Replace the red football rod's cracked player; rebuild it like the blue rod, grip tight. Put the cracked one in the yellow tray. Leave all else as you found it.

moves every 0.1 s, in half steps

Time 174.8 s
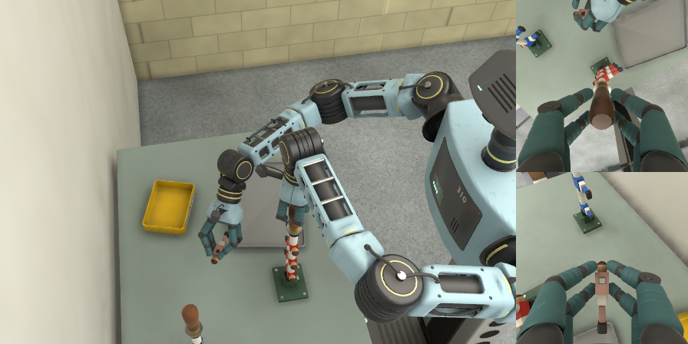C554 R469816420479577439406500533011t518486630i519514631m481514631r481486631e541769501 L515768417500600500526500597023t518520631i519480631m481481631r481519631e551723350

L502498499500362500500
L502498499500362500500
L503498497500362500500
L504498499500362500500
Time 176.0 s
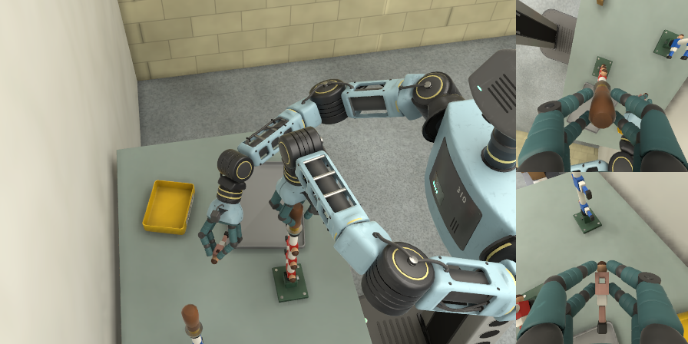C554 R469816420479577439406500533011t518486630i519514631m481514631r481486631e541769501 L515768417500600500417500444023t518519631i519480631m481481631r481519631e553715351

L501498498500362500500e509476508
L502498499500362500500
L501498498500362500500
L504500499500370500500
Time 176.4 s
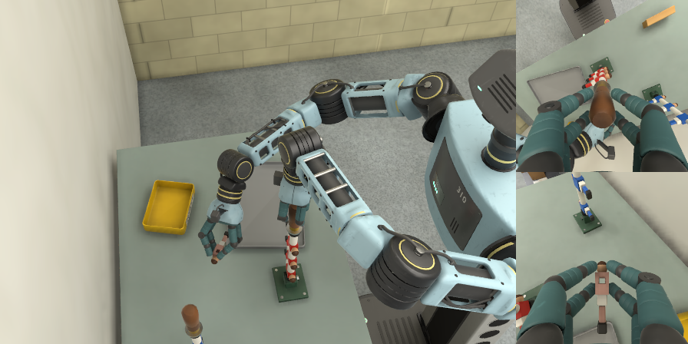C554 R469816420479577439406500533011t518486630i519514631m481514631r481486631e541769501 L515768417500600500483500402023t518519631i519480631m481481631r481519631e555710352

L503498497500408500500
L504498499500450500500
L503498497
hold
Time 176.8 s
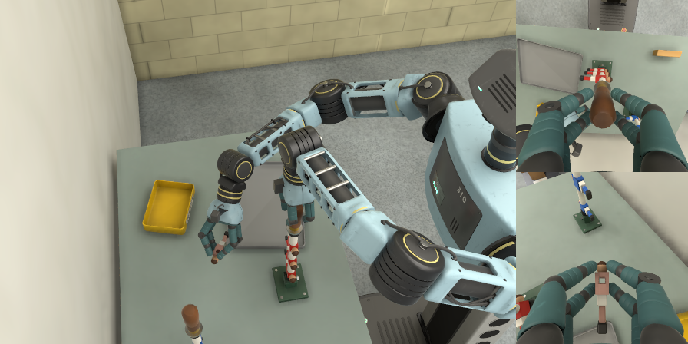C554 R469816420479577439406500533011t518486630i519514631m481514631r481486631e541769501 L515768417500600500523500403023t518519631i519480631m481481631r481519631e556708353

hold
hold
Lt500495500i500505500m500505500r500494500
L502500499501504502500
L502500499501506502500t500495500i500505500m500505500r500494500
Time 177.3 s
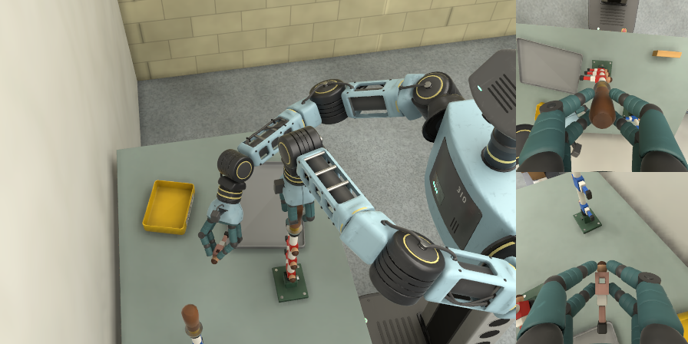C554 R469816420479577439406500533011t518486630i519514631m481514631r481486631e541769501 L515768417500600500523500403017t518516631i519483631m481484631r481516632e556708352

L502498499500512500500t500495500i500506500m500505500r500494500
L503498497500526500500t500499500i500505500m500505500r500494500
L504498499500546500500i500506500m500505500r500499500
L502500499500580500500t500493498i500509497m500508497r500490496
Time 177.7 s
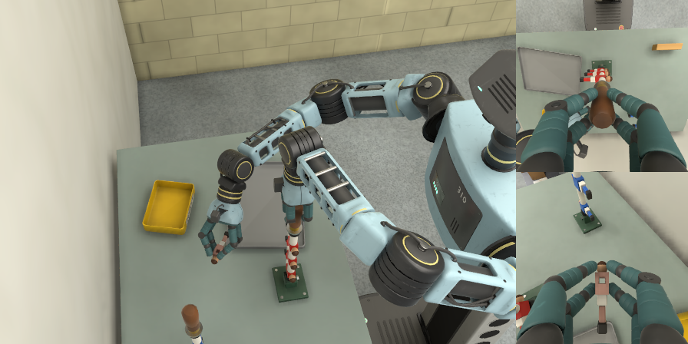C554 R469816420479577439406500533011t518486630i519514631m481514631r481486631e541769501 L515768417500600500510500400011t519514632i519487632m481488632r481512632e555709352

L502500499500608500500t500481491i500527485m500525486r500473484
L503500497500628500500t500471482i500539470m500537472r500459469
L503498497500636500500t499470480i500542465m500539468r500458465
L503496497500640500500r500462467
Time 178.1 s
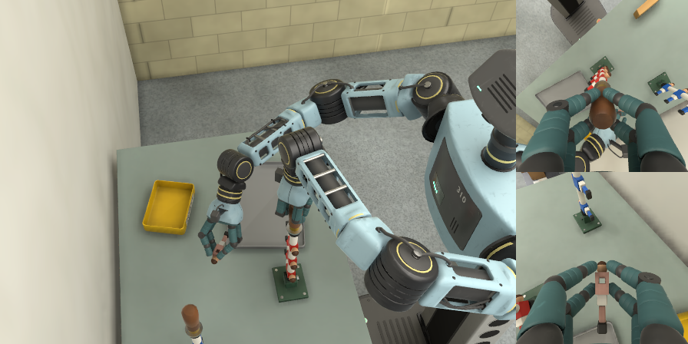C554 R469816421479577439406500533011t518486630i519514631m481514631r481486631e541769501 L515769418500600500445500416002t520508629i519490631m481494629r481505629e554713351

L503496497500640500500t498474483r500463468
L501496496501640502500t497479485
L501496496501640502500t497480486
L501494496500640500500
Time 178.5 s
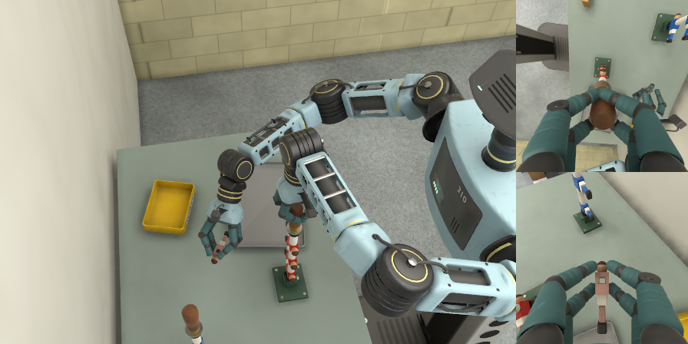C554 R469816420479577439406500533011t518486630i519514631m481514631r481486631e541769501 L516769418500600500401500483000t521503627i519491630m481495629r481506629e553716350

L499494498498638501500
L499494498499638502500
L499494498501640502500
L499494498501640502500
